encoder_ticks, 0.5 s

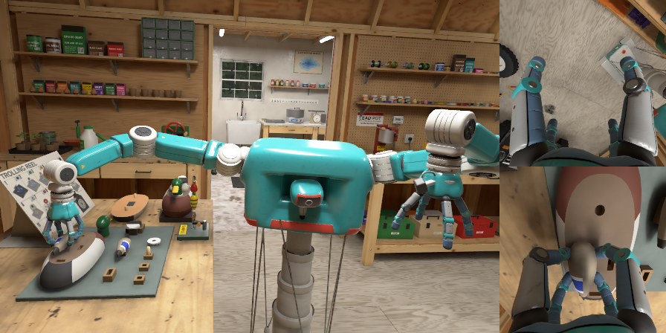R joints 49 100 -69 65 -69 74 98, 347 -728 97, 1 -2 -100, 54 84 -1, 45, tips 0 -29 122, 29 0 122, 0 30 122, -29 0 122. L joints 99 57 -66 81 -76 106 -42, 508 250 301, 1 0 -100, 0 -100 0, 126, tips 0 73 123, 73 0 123, 0 -73 123, -73 0 123. Torso joints 412. Base. Camera 1195 -60 569, -97 -12 -23, -13 99 4
2608,3189,1266,2787,1262,2894,3169,45,0,-29,122,29,0,122,0,30,122,-29,0,122,3177,2700,1293,2967,1185,3258,1568,126,0,73,123,73,0,123,0,-73,123,-73,0,123,412,0,0,2048

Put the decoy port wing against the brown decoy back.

2597,3179,1260,2784,1264,2881,3166,30,0,3,104,-14,0,92,0,-14,91,15,0,90,3178,2698,1293,2965,1185,3259,1568,126,0,73,123,73,0,123,0,-73,123,-73,0,123,411,0,0,2048
